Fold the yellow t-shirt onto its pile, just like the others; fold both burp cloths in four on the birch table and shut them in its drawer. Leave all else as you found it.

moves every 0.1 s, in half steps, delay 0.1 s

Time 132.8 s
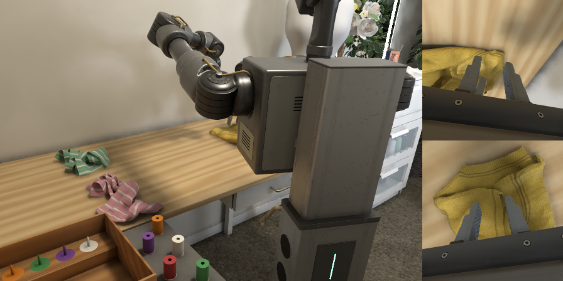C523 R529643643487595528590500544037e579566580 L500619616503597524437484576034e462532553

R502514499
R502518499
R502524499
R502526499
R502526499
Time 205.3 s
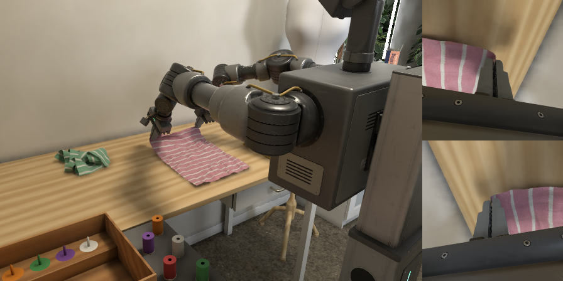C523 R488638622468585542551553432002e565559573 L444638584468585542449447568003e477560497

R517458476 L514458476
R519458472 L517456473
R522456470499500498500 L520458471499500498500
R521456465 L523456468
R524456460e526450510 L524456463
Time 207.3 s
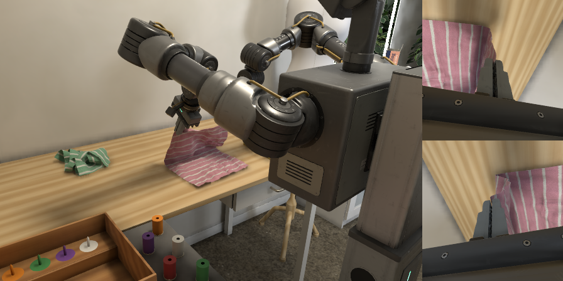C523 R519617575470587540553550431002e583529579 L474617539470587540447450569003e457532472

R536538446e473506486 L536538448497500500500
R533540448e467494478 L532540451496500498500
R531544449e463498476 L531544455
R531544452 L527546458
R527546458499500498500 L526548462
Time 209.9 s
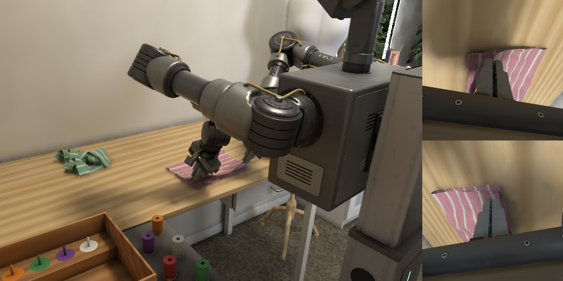C523 R535644552472588538555547431002e565543570 L488644518472588538445453569003e460546481

R480446526500498500500 L483446524
R477442532 L478444528
R473442537502498499500 L475442533502498499500
R467442542 L473442537e492454471
R465444546502498499500 L470444539
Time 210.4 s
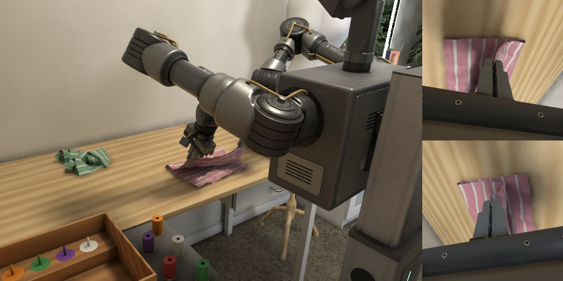C523 R529631560472588538556547432002e573532574 L483631525472588538444453568003e458535475

R462446551 L468446543500498500500
R460448555500498500500 L465448546
R457456555500498500500 L463456550502498499500
R455460556e518482503 L462460551502498499500
R457466555503498500500 L460466550
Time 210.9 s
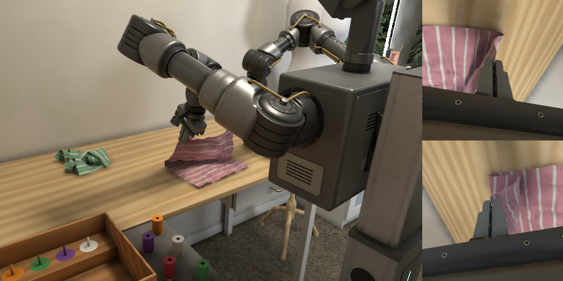C523 R519619572472589537557546432002e581527576 L475619536472588538443453567003e457530471

R457470555 L462470548
R463476553 L465476546502498499500
R465480549500498500500 L468480543
R468484543 L472486538e509494508
R472488535 L477490532e510494510
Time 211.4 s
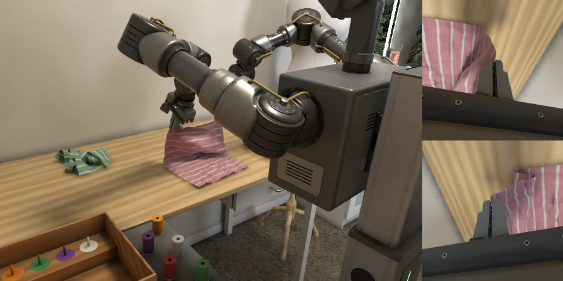C523 R509614584472588537558547433002e581526576 L466614546472588538442453566003e458529471

R483494521 L485494520e506498508
R500502503 L500500503
R510508487 L510508487
R518512478 L518512478
R522516472 L521514475501498502500
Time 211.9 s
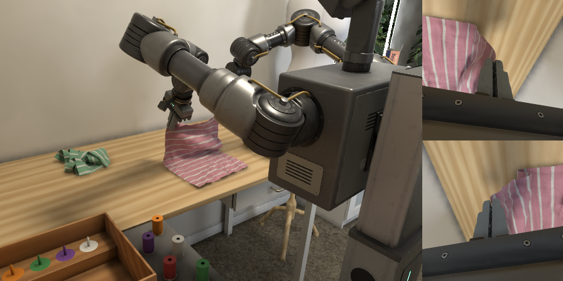C523 R509614585471588537558547434002e581527577 L466614547472588538442453566003e458529472

R526518472502500499500 L524518473
R527522470 L525522470
R528524467e500500500 L526524469
R528528465501500502500e497504500 L529528466
R530530463e494508499 L531532465
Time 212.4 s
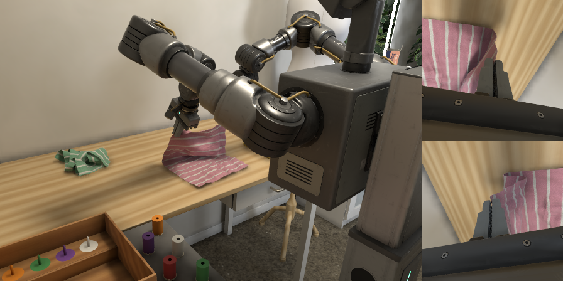C523 R515620578471588538558548434002e581528577 L472620540471588538441452566003e458531472

R531536462e494512502 L531534465501502502500
R532538464 L530538463
R531542465 L530542463
R531544465 L530544463
R529544466 L529544469
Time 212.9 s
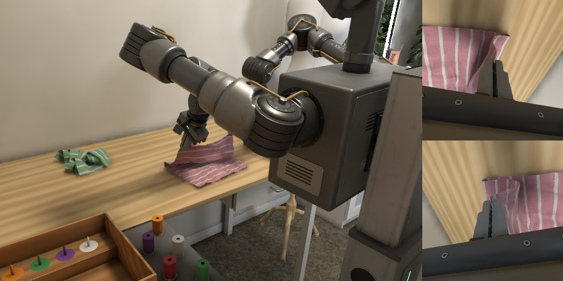C523 R523629569471588539558548434002e578532577 L479629532471587539442451566003e458536475

R528544467501500502500 L529546469500500500500
R526546469 L526546472e512528524
R523546471 L523544471501500502500e516526526
R523546474 L521544475
R520542477502500499500 L520542477
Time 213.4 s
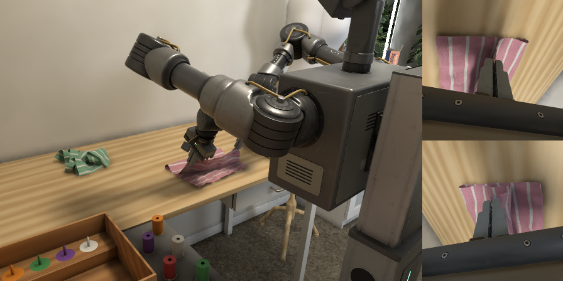C523 R529640562470587539557549434002e573540576 L486640525470587539443451565003e460543480

R518540481 L518540481
R515536480 L516536482
R513532484501500502500 L513532484
R513528487 L513528487503500500500
R508520491 L508520491
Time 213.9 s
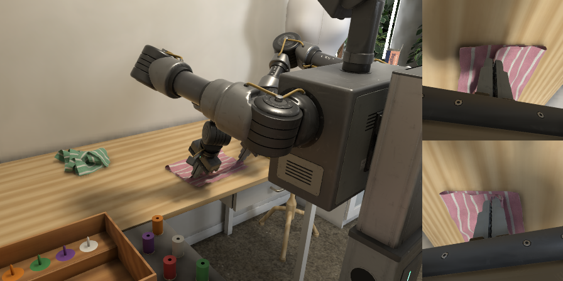C523 R533648558470587540557550435002e568548574 L489648521470587540443450565003e462550484

hold
L502502499
hold
hold
R503500497500500500510 L500500497500500500506
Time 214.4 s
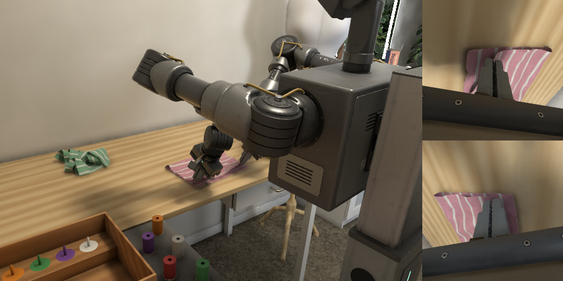C523 R533650557470587540557550435002e567549573 L490650520470586541443450565003e463552485

R505500496500500500513 L502500496500500500512
R505500493 L505500493
R505500493500500500520e490496490 L507498492500500500508
R507500492 L507498492
R505500493500500500507 L505498493500500500507
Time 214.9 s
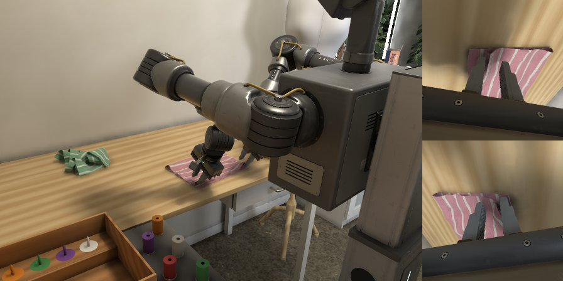C523 R534650556470586540557550435023e566548572 L491649519470586541443450565023e464551486

R505500493 L505500493
R505498493 L505498493
R505490493499498498500 L503492495497500500500
R505482493496496495500 L502484493494504499500
R505474493495496494500 L499474493490506498500
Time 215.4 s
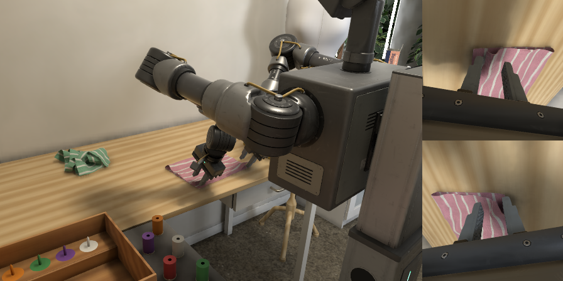C523 R535648555470587539558549435030e566547572 L492648517471587539443451566030e464550486

R508466494494496492500 L497466493489508496500
R511458494492494491500 L487458493489508496500
R513452494490492490500 L478452492488510494500e467452449
R515448493490492490500 L467446493486510496500e460446437
R519444495488492489500 L457442494485512494500e461448429
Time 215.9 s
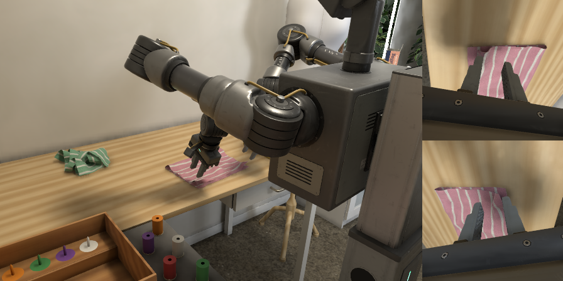C523 R538638553475592532565540435030e573537575 L488638515476592533447460574030e457540476

R520442497490492488500 L447444494485512494500
R520444499490494488500 L438446496485510494500
R520450499491494489500 L436450497486510496500
R518454501492494491500 L435454498489508496500
R517464502494496492500 L445462498490506498500
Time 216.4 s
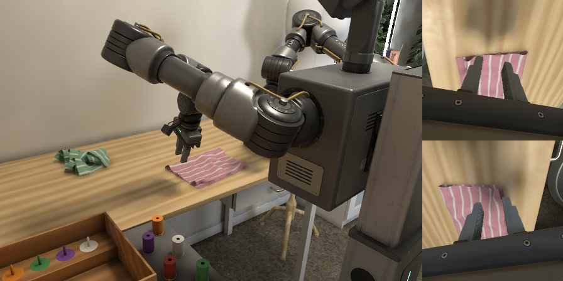C523 R543626553482596523572529437030e584526578 L474626514483596524452471583030e449531459

R512472503495496494500 L455472498493504498500
R508484501e517484502 L474482500
Re507490499 L488494502
hold
hold
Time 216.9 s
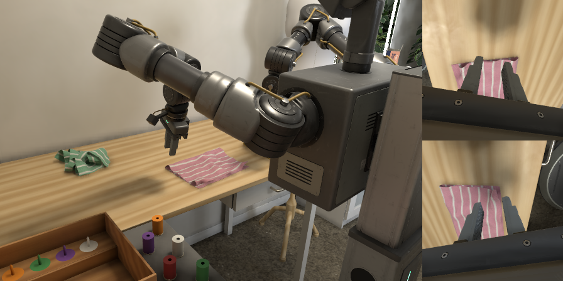C523 R545622553485597521574525437030e588522578 L468622514484597521453474585030e448529454

hold
R487502493502492499500 L499502506497510500500
R473502483502482496500 L498502514494518502500
R462502474503476495500 L495502522491524502500
R455504469503472495500 L494504525491526502500
R450506466503470495500 L494506528491526502500
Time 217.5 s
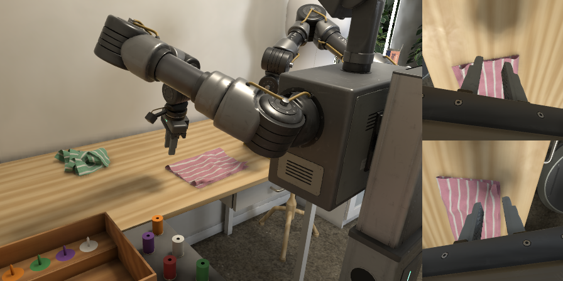C523 R539622550485597521581524446030e581523575 L467622517486597519464477590030e449530457

R446506464503468495500e447502463 L494506531491528502500
R442508462505468493500 L493508533491530502500
R438510460505468493500 L495510535492532499500e517502530
R435512457505466493500 L495512535492532499500
R435514457505464493500 L494514538492534499500
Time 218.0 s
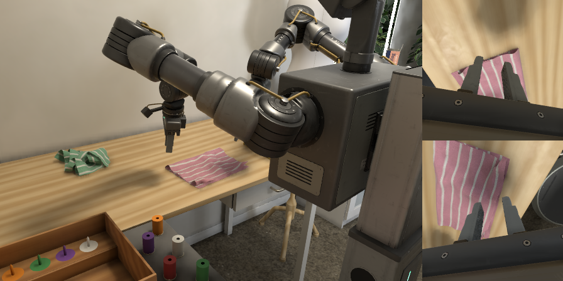C523 R526624541485597520593521470030e568525565 L466624525490598514487484598030e452530464

R435516457505462493500 L496518537491534502500
R436518459505462493500 L496520537491536502500
R436522459505462493500 L498520535492536499500
R440524461505464493500 L496522534492536499500
R443526464506464495500 L498526530493534498500
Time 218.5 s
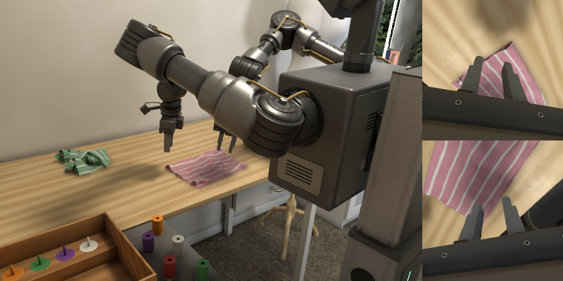C523 R510629531485597519599515501030e555530554 L464628534493599509516492598030e457534473

R447526466506462495500e460518450 L500526528493536498500
R452528469505462493500e464516452 L501528527493536498500
R455528472505464493500 L502528524493536498500
R460528476505464493500 L502530522493534498500
R464530478506466495500e475532472 L502528519493532498500e520530528
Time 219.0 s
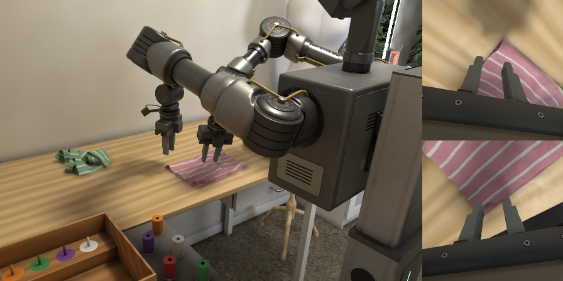C523 R498635523484597519594509532030e547534543 L464635540498600504544497590030e463539482

R468528482505466496500e479542483 L503528516493530498500e517530525
R472528484505468496500e483546491 L503526513495530497500e516528523
R476524486503470495500e487542493 L503526513495528497500e515528522
R480524488503472495500e488534489 L503524510496528495500e513528520
R484520490505474496500e491530492 L503520507497526497500e513524516
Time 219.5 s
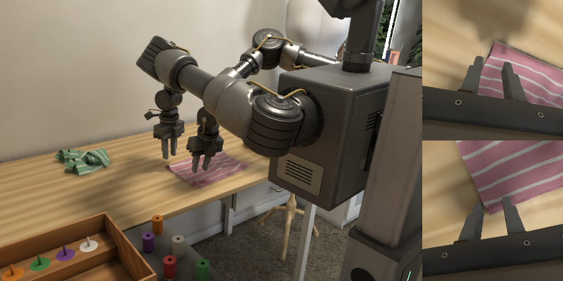C523 R491642519484597518583503556030e543544539 L465642544501600500565500576030e467546487

R488516492505476496500e492528493 L502516506497524497500
R493510495503484497500e497524503 L503510503
Re500510503
hold
L500500500500500500500
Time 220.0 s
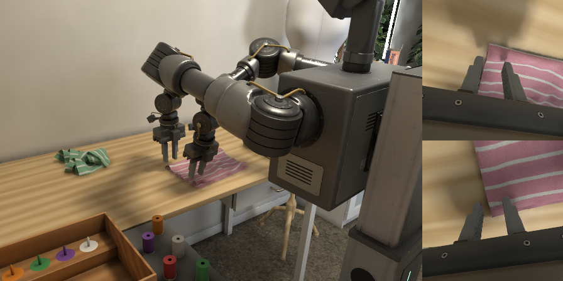C523 R489645518484597518574500567030e542548539 L465645545502600498574500567030e468548489

hold
hold
R500502500 L500502500
R502506499 L501508502
R503514500 L501516502
R503520500502500499503e498526504 L501522502502500499503
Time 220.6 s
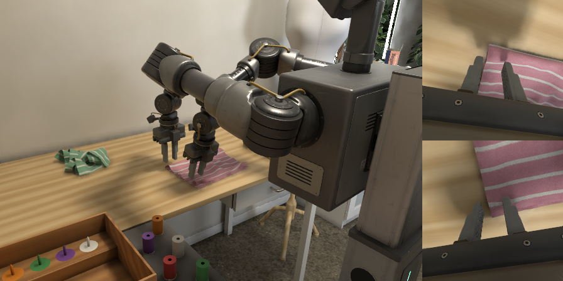C523 R489646517484597518575500567030e542549539 L465646545503600498574500567030e469549490

R503526500e496526498 L501526502
R503528500500500497500e496528498 L500528503502500499500
R503526497e497524497 L501528502e501532504
R504522499502500499500e497528500 L500524503502500499500e501528502
R503518500502500499500e500526503 L501520502
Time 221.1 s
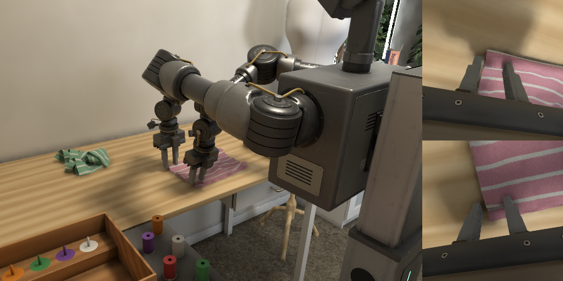C523 R490651517485597519574498567033e541555538 L465652545503600499574498567033e468555490

R501514502e501522504 L498512501
Re501516504
L500502500
hold
hold
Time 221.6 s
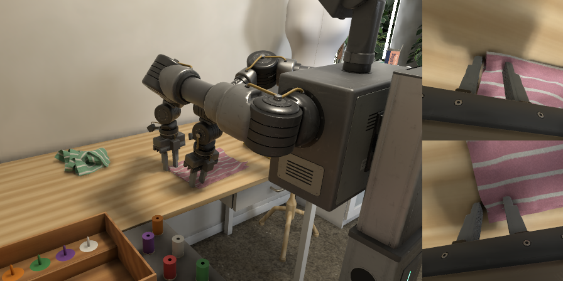C523 R490653517486597520574497567033e541558539 L465654546504600499574498567033e468556490

hold
R501506502500500500496 L501502502499500498496
R504506502500500500491 L503502503499500498491
R505506503 L504502505
R507506505498500501490 L503502503500500500494
L503502503
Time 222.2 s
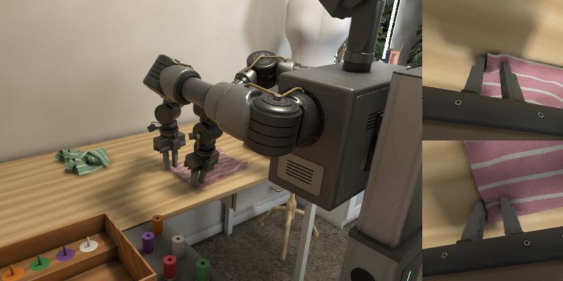C523 R491653518486597520574497567021e541558540 L466654546505600499574497567019e469556491

R503506503499500498493 L503504503500500500495
R504506505499500498500 L504502505
R504506505500500500496 L504502505500500500495
R505506503 L504504505
R505506503500500500497 L504504505500500500496
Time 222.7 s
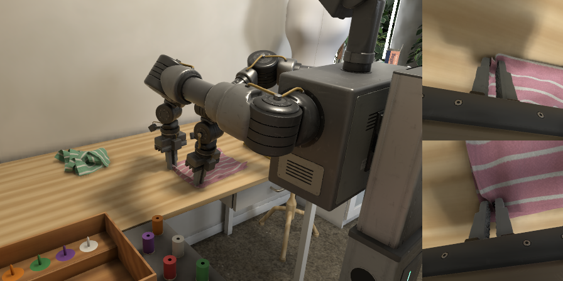C523 R492653519486597520574497567010e542558541 L467654547504600499574497567011e469556491

R505506503 L505504503
R504506505 L505504503498500501495
R505506506 L504504505
R507506505 L504504505
hold
